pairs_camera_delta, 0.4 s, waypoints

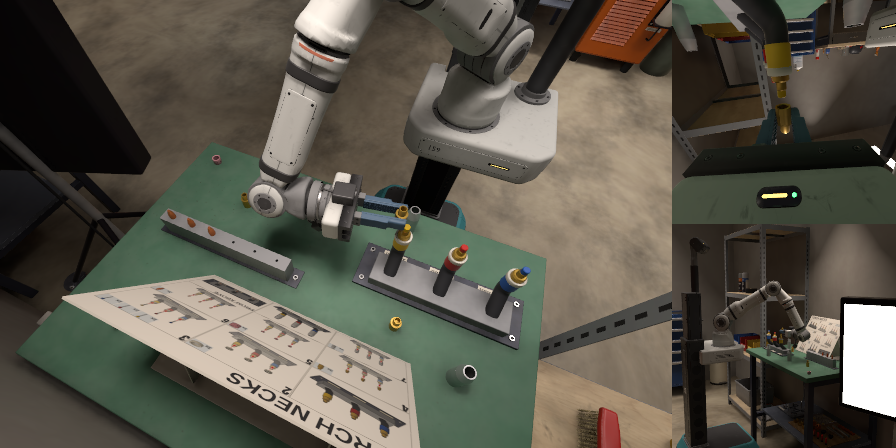R 106 -13 522, 97 19 -12, 22 -82 53, 20. Base. Camera 609, 1 -54 -84

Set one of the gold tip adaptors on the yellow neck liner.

position x=+14 y=+3 z=-2 rotation rx=+0.0 ry=+0.0 rz=+0.0 grip=-20
